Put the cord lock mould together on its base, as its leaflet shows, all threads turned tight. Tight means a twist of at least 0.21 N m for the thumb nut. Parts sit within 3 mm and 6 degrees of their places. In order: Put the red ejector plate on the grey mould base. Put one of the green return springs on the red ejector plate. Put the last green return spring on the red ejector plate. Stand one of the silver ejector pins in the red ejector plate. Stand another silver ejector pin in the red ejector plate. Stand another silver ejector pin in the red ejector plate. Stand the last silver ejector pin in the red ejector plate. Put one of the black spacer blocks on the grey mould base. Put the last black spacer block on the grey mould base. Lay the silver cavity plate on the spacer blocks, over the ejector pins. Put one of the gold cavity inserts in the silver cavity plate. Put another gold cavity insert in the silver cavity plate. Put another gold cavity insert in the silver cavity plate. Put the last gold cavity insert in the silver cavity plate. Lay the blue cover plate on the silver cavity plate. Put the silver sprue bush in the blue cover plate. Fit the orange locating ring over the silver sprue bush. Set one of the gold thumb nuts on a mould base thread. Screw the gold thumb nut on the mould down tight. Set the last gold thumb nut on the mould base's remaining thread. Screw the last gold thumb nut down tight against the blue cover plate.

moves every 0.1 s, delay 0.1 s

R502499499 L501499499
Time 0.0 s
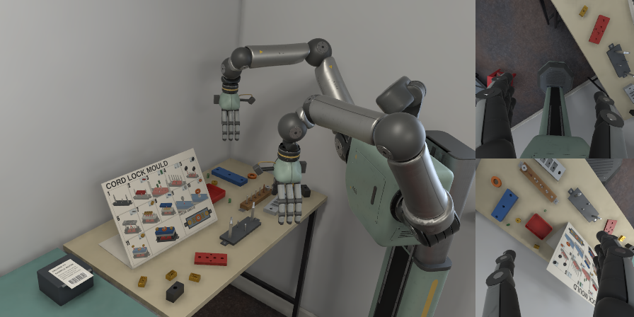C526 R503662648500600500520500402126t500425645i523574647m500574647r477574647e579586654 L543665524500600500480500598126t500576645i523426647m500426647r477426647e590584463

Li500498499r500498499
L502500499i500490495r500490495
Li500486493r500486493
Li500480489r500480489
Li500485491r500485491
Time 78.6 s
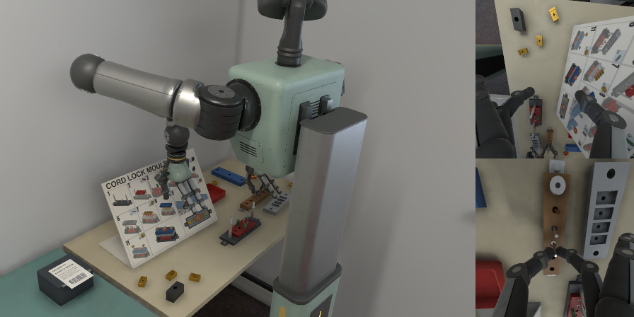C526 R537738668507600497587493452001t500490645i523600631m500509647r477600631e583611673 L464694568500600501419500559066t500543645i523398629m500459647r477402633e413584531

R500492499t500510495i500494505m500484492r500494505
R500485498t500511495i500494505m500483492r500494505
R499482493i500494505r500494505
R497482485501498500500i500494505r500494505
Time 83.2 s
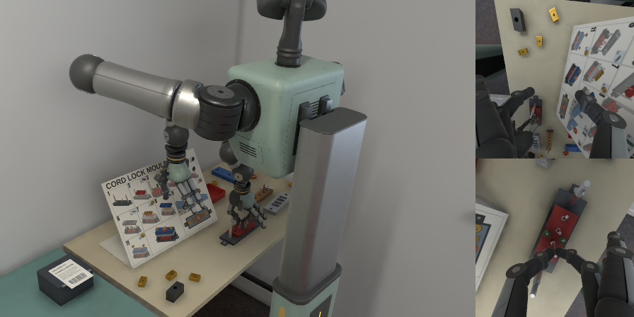C526 R520735606505598521599498487000t500491645i523587641m500508646r477587641e526626652 L464694568500600501419500559066t500543645i523398629m500459647r477402633e413584531

R500500504491500498500e526494522
R500500506488500498500e537496526
R500500507488500498500e537497524
R500500506490500499500
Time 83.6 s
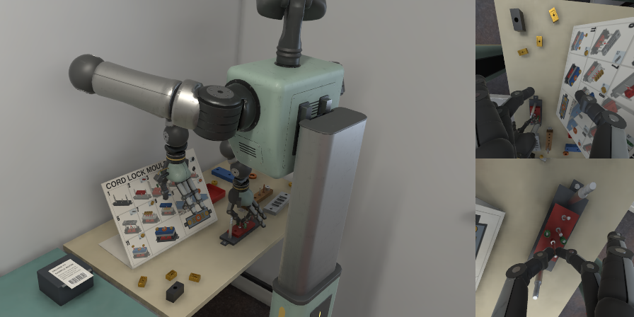C526 R520735607507599510599494488000t500491645i523587641m500508646r477587641e535625659 L464694568500600501419500559066t500543645i523398629m500459647r477402633e413584531

R500501502494500500500
R500502500
R500503499
R500503499
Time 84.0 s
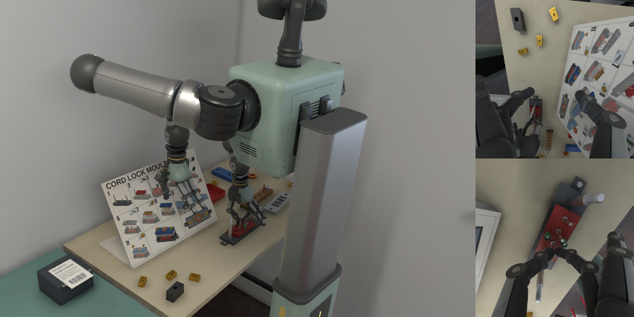C526 R520736609507600500599493488000t500491645i523587641m500508646r477587641e543624664 L464694568500600501419500559066t500543645i523398629m500459647r477402633e413584531

hold
R501500500
hold
hold
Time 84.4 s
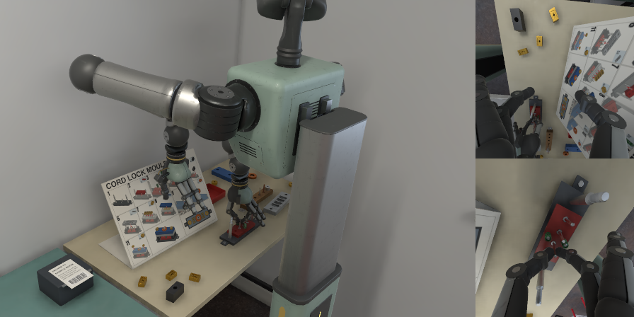C526 R520737609507600500599493488000t500491645i523587641m500508646r477587641e543624663 L464694568500600501419500559066t500543645i523398629m500459647r477402633e413584531

R501499499t500507497m500489496 L502503495500504500500
Rt500502499m500497499 L502508489500509500500
Rt500499500m500501500 L503515480500516501500
L505522473500522501500e495523488
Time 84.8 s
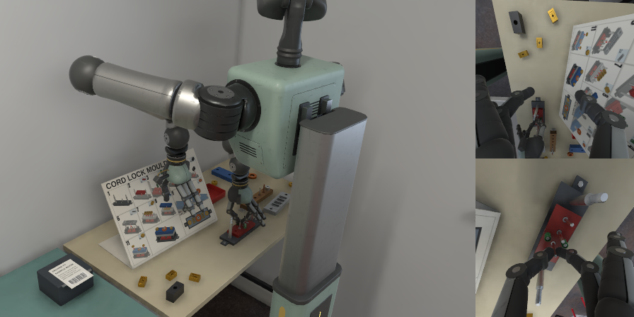C526 R520737609507600500599493488001t500490645i523587641m500509647r477587641e543624663 L464697565500600501425499567066t500543645i523398629m500459647r477402633e413587530

Rt500499500m500500499 L506526468500527500500e493539476
Rt500499500m500500499e499500500 L506528465499530500500e494544468
Rt500496500m500503500 L506528465499530500500e497543465
R500497500t500494500i500506496m500505500r500506496 L506528465500530501500e500539462
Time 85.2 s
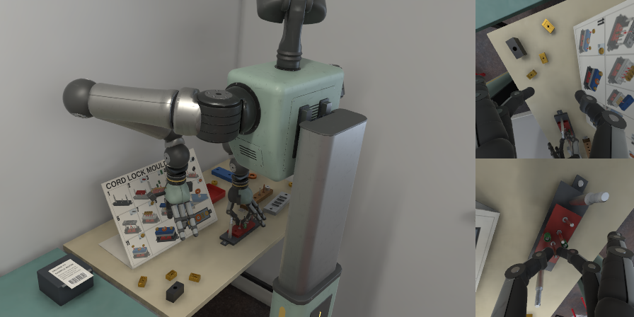C526 R520736609507600500599493488004t500489645i523587641m500510646r477587641e543624663 L466708551500600500459500591066t500543645i523398629m500459647r477402633e410604518

R502493499t500495500i500510492r500510492 L507530464500530500500e504538458
R501483500t500499500i500510492m500501500r500510492 L506528466500530500500e507533455
R501474501t500498500i500508494m500502500r500507494 L506529466500530500500e509526457
R502468503r500507494 L507528466500530500500e511522455
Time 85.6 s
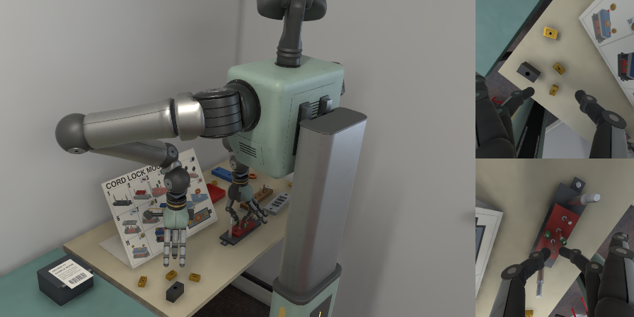C526 R520733609507600500599493488013t500484645i523593637m500514646r477593637e543622664 L467720538499600499497501600066t500543645i523398629m500459647r477402633e411616504

R505470514500502500500t500498500i500505496r500506495 L506527467499529500500e511518455
R509477526500505500500i500504497r500505496 L505523471500526500500e514513459
R513488538500507500500i500504496 L504517479500519500500e510506470
R516499548500508500500r500504497 L504510487500512500500
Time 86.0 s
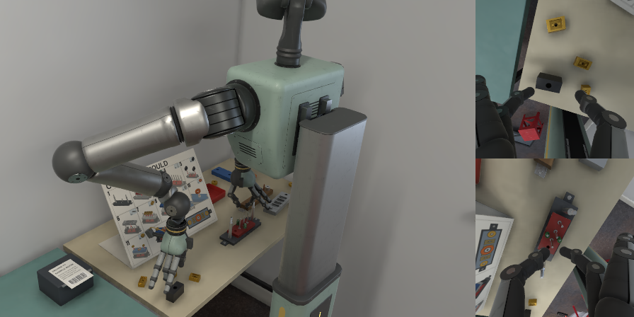C526 R522721615507600500599493485015t500483645i523598633m500515646r477596635e550612670 L469732523499600498539502592066t500543645i523398629m500459647r477402633e415624485

R518504556499509500500i500504497r500504497 L503504495500506500500
R519504560499510500500r500504496
R519503561500510500500r500504496
R519503559500510500500
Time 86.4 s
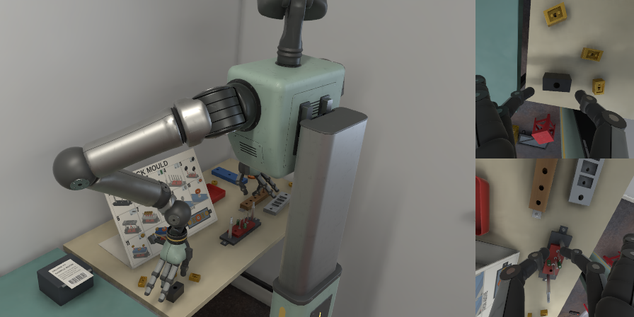C526 R531722642507600498595493470016t500482645i523603629m500516646r477599633e578605675 L469735520498600498549503587066t500543645i523398629m500459647r477402633e417625481

R519503559500510500500
R518503556501510500500
R515504548501509501500
R511506535500506501500
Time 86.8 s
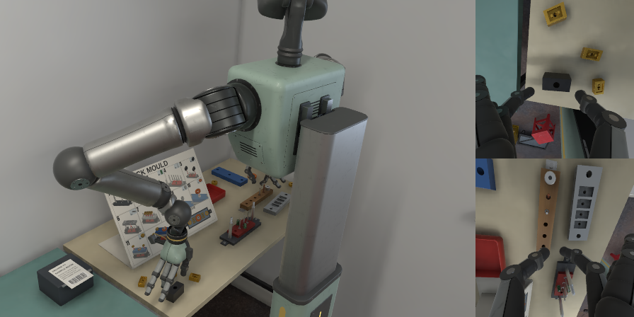C526 R539723664507600497590492457016t500482645i523603629m500516646r477599633e590603674 L469735520498600498549502587066t500543645i523398629m500459647r477402633e417625481

R508509520500503500500e502506499 L500500499
R503510508e499509499
R501508501e496506500
R501505500501501500500e496504500
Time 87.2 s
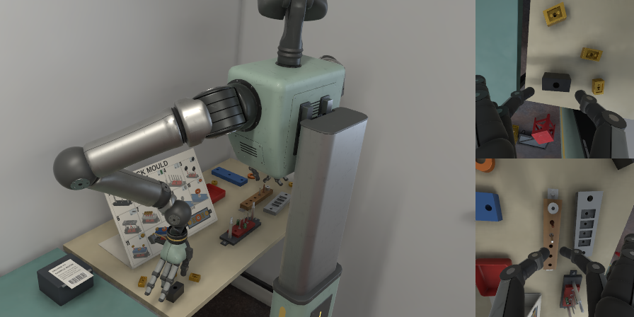C526 R543727675506600496587493452016t500482645i523603629m500516646r477599633e593605673 L469735520498600498549502587066t500543645i523398629m500459647r477402633e417625481

R501502500e497502500
R500500499500500500500
hold
hold
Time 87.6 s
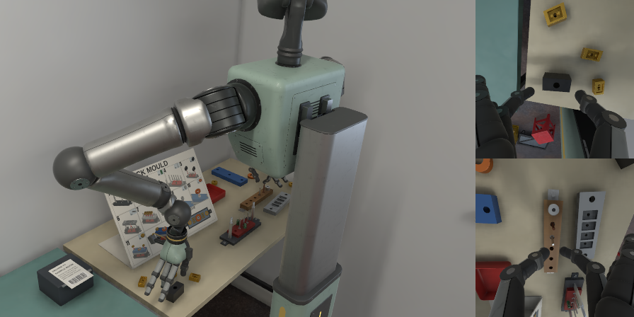C526 R543729675506600497587493451016t500482645i523603629m500516646r477599633e592606673 L469735520498600498549502587066t500543645i523398629m500459647r477402633e417625481

hold
R501499499
hold
L501500500
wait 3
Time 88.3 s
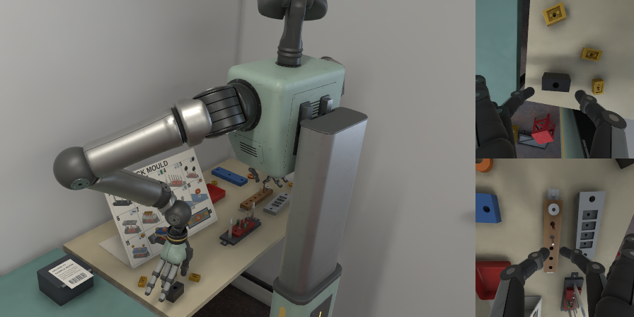C526 R543729675506600497587493452016t500482645i523603629m500516646r477599633e592606673 L470735520498600498549502587066t500543645i523398629m500459647r477402633e417625481

R500505499
R500511499 L500499499
R500517499
R500519499t500502500m500499500
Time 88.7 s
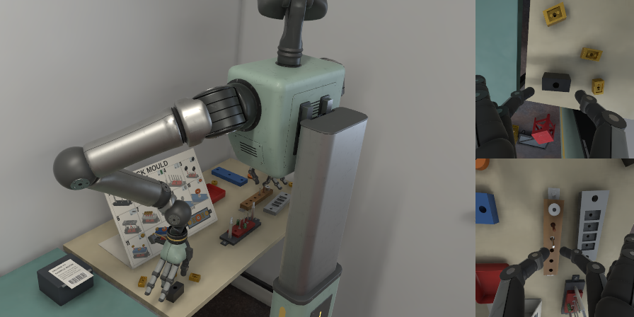C526 R542733675507600497587493452016t500482645i523603629m500516646r477599633e590608673 L469735520498600498549502587066t500543645i523398629m500459647r477402633e417625481

R501516499t500505500m500495500
R501510499t500505500
R501504499t500505500m500495500
R501501499t500505500m500495500
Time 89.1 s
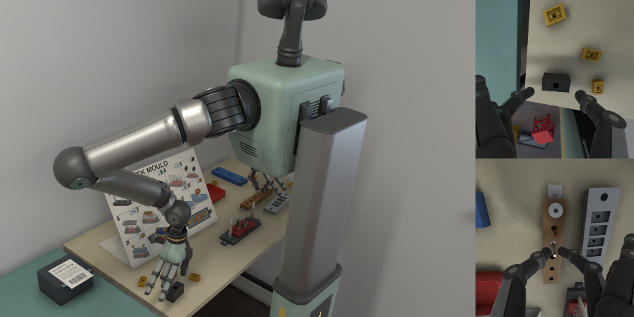C526 R542738675507600497587493452007t500487645i523603629m500511647r477599633e588611673 L469735520498600498549502587066t500543645i523398629m500459647r477402633e417625481

Rt500505500m500495500
Rt500505500m500495500
Rt500502499m500496498
Rt500506497i500496503m500490495r500502498
